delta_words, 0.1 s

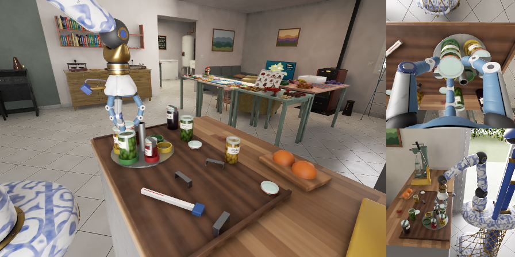R -207 218 562, 0 100 0, -9 0 100, 48, tips 0 -32 146, 27 16 146, -29 16 146. Base. Camera 366, 1 38 93, 100 -3 0

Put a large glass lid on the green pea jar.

R right 1 down 13 tipaway 0 close 15t500511496i487494495m514491494 B500500500
